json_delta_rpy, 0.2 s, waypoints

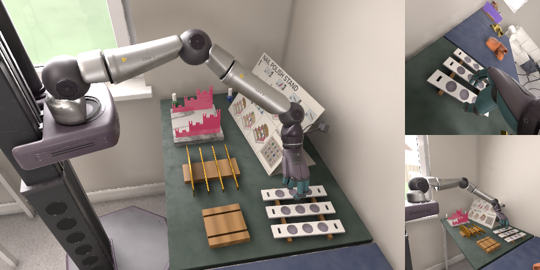R 625 -314 815, 0 1 -100, -30 -95 0, 50, tips 15 15 124, 24 79 125, 6 79 125, -10 41 66, -21 39 59. Base. Camera 156 -725 1544, 27 70 -67, 93 -38 -3

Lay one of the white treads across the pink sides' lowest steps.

{"arm": {"position": {"x": 4.3, "y": 1.0, "z": -1.4}, "rotation": {"roll": 0.0, "pitch": -0.2, "yaw": -0.5}, "ring": {"ring_x": -0.1, "ring_y": 0.0, "ring_z": -0.4}, "little": {"little_x": 0.4, "little_y": 0.0, "little_z": 0.0}}, "base": {"forward": -0.3, "left": -0.1, "turn_left": 0.0}}
